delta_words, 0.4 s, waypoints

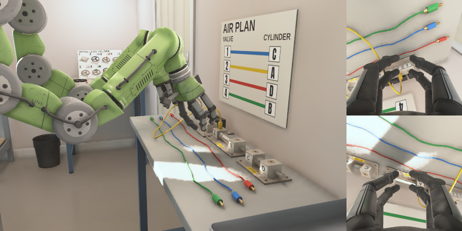R 86 228 810, 42 90 14, -57 14 81, 21, tips 18 -18 146, 18 19 146, -18 18 146, -18 -18 147. L -7 225 1105, 35 93 13, 8 -17 98, 20, tips 18 18 147, 18 -18 146, -18 -18 147, -18 18 147. Base. Camera 321, 0 24 97, 100 1 0

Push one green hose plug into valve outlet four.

R left 10 up 13 near 112 tipnear 28 ccw 17 tipleft 12 open 1t500500500i500500500m500500500r500500500 L left 45 up 11 away 30 tipaway 17 cw 18 tipleft 24 open 1t500500500i500500500m500499500r500500500 B500500500
